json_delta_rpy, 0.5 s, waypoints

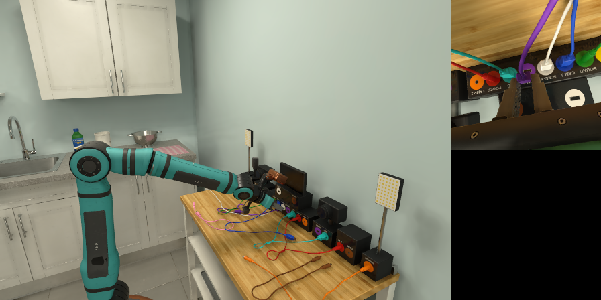R 746 -271 931, 78 -20 -60, 25 97 0, 18. Camera -49 -910 1482, 60 76 -27, 78 -62 -3

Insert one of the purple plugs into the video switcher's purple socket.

{"arm": {"position": {"x": 15.6, "y": -2.2, "z": -20.2}, "rotation": {"roll": -1.4, "pitch": -4.2, "yaw": 1.0}, "grip": 0.08}}
